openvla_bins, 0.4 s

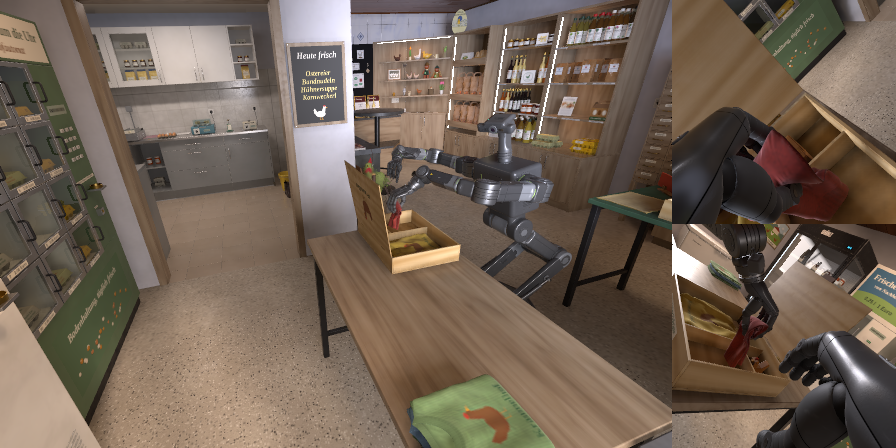R 347 -261 1813, -12 99 -10, -29 -13 -95, 62, tips 15 8 124, 21 85 125, 4 85 125, -12 86 121, -28 88 109. L 294 -74 1576, -13 90 41, 99 10 9, 12, tips 16 -32 124, 21 -58 125, 4 -60 125, -12 -55 122, -28 -56 109. Base. Camera 1543, -6 -91 -42

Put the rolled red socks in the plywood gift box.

128 128 128 128 128 128 165 128 128 128 128 128 128 128 128 128 128 128 128 128 128 128 129 136 132 130 129 130 0 128 128 128 128 128 128 128 128 128 128 128 128 128 128 128 128 128 128
